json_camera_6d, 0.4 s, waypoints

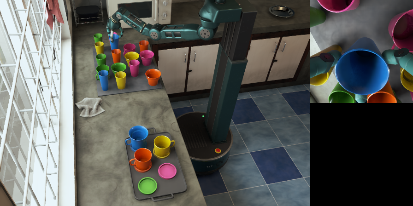R -296 -474 2200, -10 67 74, 77 52 -37, 65, tips 0 -40 152, 36 21 152, -35 20 152. Base. Camera 1375, 1 -72 -69
{"arm": {"position": [-0.296, -0.474, 2.200], "rotation": [0.633, -0.531, 0.564, 0.768, 0.523, -0.370], "gripper": 0.065, "thumb": [0.000, -0.040, 0.152], "index": [0.036, 0.021, 0.152], "middle": [-0.035, 0.020, 0.152]}, "base": [0.000, 0.000, 0.000]}

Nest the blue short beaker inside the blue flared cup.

{"arm": {"position": [-0.321, -0.483, 2.101], "rotation": [0.542, -0.575, 0.613, 0.835, 0.454, -0.312], "gripper": 0.050, "thumb": [0.000, -0.032, 0.150], "index": [0.024, 0.014, 0.149], "middle": [-0.024, 0.014, 0.149]}, "base": [0.000, 0.000, -0.001]}
